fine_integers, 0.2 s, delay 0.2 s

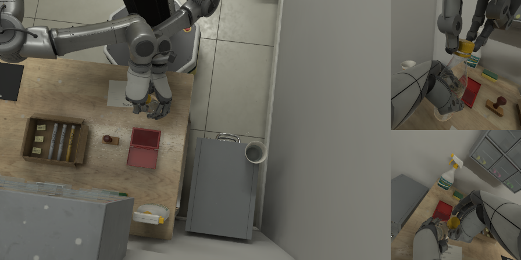R 530 172 412, -1 0 -100, 99 -17 -1, 38, tips 14 23 134, 25 78 136, 6 78 135, -11 43 71. L 545 158 284, 57 -48 -67, -64 -76 -1, 37, tips 14 -21 134, 24 -70 134, 6 -78 136, -11 -84 131. Camera 777 378 1495, -15 -3 -99, -13 99 -1
53033,17229,41246,-24004,-20189,139,3822,1408,2342,13438,2529,7768,13572,640,7801,13528,-1088,4304,7072,54478,15838,28364,24800,-9100,11112,3725,1375,-2088,13356,2417,-7039,13433,640,-7827,13564,-1087,-8396,13148

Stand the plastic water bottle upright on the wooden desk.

53094,17112,41281,-15558,-27200,132,3807,1434,2300,13436,2528,7698,13577,619,7823,13526,-1088,4305,7155,54467,15802,28412,24812,-9104,11098,2219,1676,-5197,12553,2350,-5758,13033,606,-6647,13187,-1130,-7936,13051
